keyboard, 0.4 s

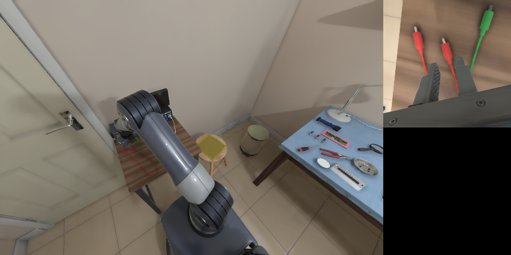R -393 676 480, -22 97 12, 48 0 88, 24. Base. Camera 743, 0 73 68, 100 0 0

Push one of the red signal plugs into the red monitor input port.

> a5 f17 w2
